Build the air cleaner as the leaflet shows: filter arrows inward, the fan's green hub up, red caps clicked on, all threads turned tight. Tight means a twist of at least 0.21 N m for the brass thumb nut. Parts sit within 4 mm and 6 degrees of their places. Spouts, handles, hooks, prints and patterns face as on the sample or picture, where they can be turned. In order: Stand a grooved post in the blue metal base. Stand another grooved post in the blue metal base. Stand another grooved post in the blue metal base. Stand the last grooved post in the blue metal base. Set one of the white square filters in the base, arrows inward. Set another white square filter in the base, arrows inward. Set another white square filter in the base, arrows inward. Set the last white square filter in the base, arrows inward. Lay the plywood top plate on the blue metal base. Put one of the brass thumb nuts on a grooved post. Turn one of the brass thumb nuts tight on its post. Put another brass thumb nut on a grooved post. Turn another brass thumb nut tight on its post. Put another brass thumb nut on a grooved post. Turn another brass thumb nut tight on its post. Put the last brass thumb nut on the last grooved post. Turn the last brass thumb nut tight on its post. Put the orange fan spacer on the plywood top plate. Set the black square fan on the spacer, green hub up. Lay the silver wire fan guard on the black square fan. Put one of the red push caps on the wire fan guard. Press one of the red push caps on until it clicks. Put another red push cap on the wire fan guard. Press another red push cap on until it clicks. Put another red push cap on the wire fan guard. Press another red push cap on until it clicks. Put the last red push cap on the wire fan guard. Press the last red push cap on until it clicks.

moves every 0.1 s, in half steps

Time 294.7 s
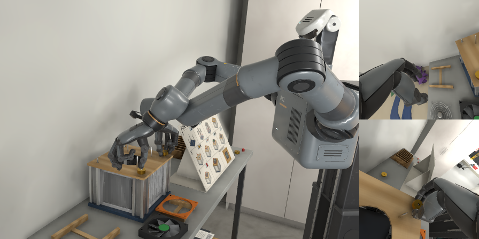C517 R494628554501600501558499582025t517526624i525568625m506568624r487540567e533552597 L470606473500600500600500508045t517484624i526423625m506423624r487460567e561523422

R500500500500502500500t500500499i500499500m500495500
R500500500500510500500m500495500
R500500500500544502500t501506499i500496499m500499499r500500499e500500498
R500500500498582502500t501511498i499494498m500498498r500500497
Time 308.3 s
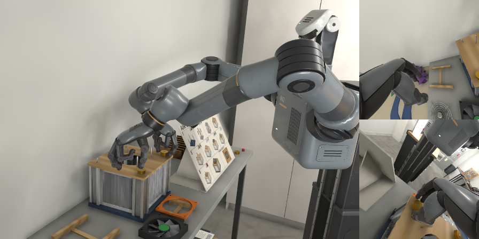C517 R494627555500600499595499469034t517522623i526572625m506572625r487540564e538553609 L470606473500600500600500508045t517484624i526423625m506423624r487460567e561523422

R500500500504392500500r500499503
R500500500504392502500e475500452
R500502500502392502500
R500504500502392500500e490494476
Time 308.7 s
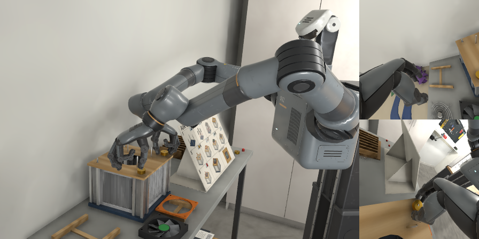C517 R494627555501600499588500547034t517522623i526572625m506572625r487540567e533553599 L470606473500600500600500508045t517484624i526423625m506423624r487460567e561523422

R502504500502392500500
R502502498502418502500
R500500500502464502500
R500500500502492502500
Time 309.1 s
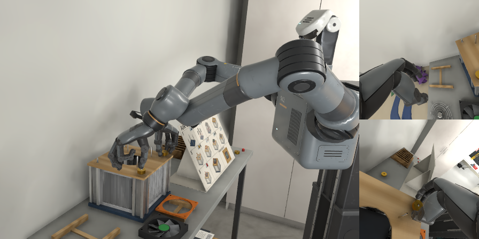C517 R494628554501600500558500582034t517522623i526572625m506572625r487540567e533552598 L470606473500600500600500508045t517484624i526423625m506423624r487460567e561523422

hold
Ri500498500
Rt500504500i499494500m500495500
R500500500500502500500i499494500
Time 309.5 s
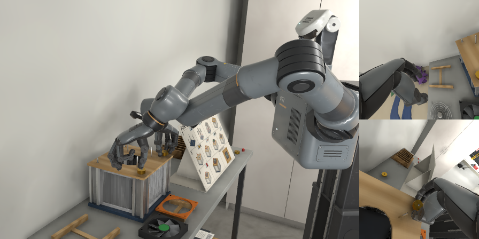C517 R494628554500600501558499582029t517523623i526569625m506570625r487540567e533552598 L470606473500600500600500508045t517484624i526423625m506423624r487460567e561523422

Rt500504500i499493500m500495500
R500500502500502500500t500504500i499493499m500495500
Rt500499500i500496500m500495500
R500500500500502500500i500499499m500495500
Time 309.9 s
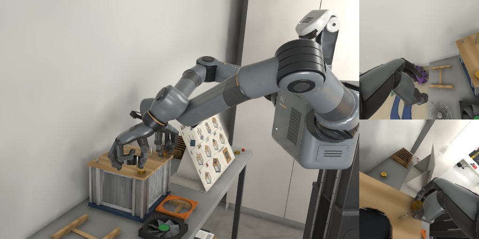C517 R494628555500600501559499581024t516524624i525564625m506565625r487540567e533553598 L470606473500600500600500508045t517484624i526423625m506423624r487460567e561523422

R500500500500528500500t501504499i500497499m500499499e498496494
R500500500500568500500t501509498i500495498m500498498r500501498
R498500498500596500500t501511498r500500497
R498500500498604500500t501508498m500496498e506508516
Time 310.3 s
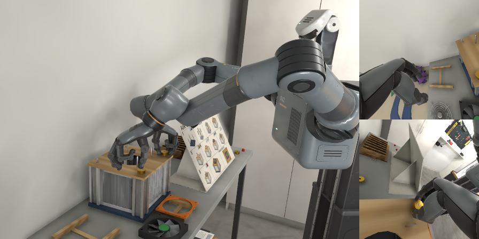C517 R494628555500600501592499540021t517527623i525564625m506566624r487540564e533554597 L470606473500600500600500508045t517484624i526423625m506423624r487460567e561523422

R500500500498606500500t501508499i499494499m500494499r500500497
R500498500500608500500t501508499i499493499m500493498r500500497e521496540
R500498500500608502500t501510498i499492498
R498500500498606502500r500500497
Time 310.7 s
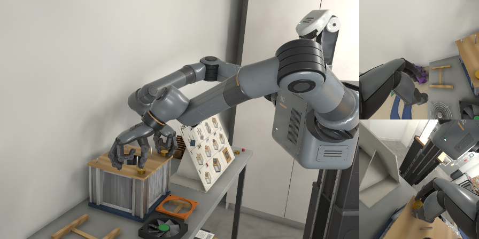C517 R494628555500600501592500461021t517527623i525564625m506566625r487540561e537553606 L470606473500600500600500508045t517484624i526423625m506423624r487460567e561523422

R498500500498606502500e549482567
R498500502498608502500r500500497
R498500502498608502500e563474565
R498500502498608502500
